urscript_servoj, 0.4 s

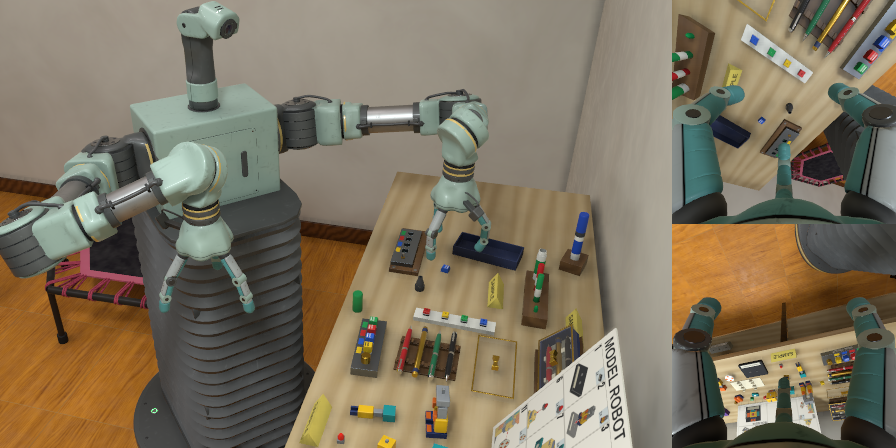R joints 98 36 -72 113 -128 139 117, 424 -156 215, 0 0 -100, 0 100 0, 142, tips 0 -82 147, 71 41 147, -71 41 147. L joints 100 58 -82 102 -130 132 -76, 468 338 183, 0 -1 -100, 28 -96 0, 101, tips 0 62 147, 50 -29 147, -49 -28 147. Torso joints 259. Base. Camera 1360 -450 944, -73 43 -53, 50 87 1
servoj([1.7114, 0.6320, -1.2487, 1.9694, -2.2273, 2.4262, 2.0432]) # right
rq_move(0) # right
set_thumb([0.000, -0.082, 0.147]) # right
set_index([0.071, 0.041, 0.147]) # right
set_middle([-0.071, 0.041, 0.147]) # right
servoj([1.7419, 1.0065, -1.4283, 1.7789, -2.2615, 2.3080, -1.3328]) # left
rq_move(73) # left
set_thumb([0.000, 0.062, 0.147]) # left
set_index([0.050, -0.029, 0.147]) # left
set_middle([-0.049, -0.028, 0.147]) # left
set_torso([0.259])
set_base([0.000, 0.000, 0.0000])

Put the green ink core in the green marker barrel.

servoj([1.7701, 1.0104, -1.5195, 1.3743, -2.3283, 2.2646, -1.4449]) # left
rq_move(130) # left
set_thumb([0.000, 0.048, 0.147]) # left
set_index([0.033, -0.019, 0.147]) # left
set_middle([-0.033, -0.019, 0.147]) # left
set_base([0.000, 0.000, 0.0001])
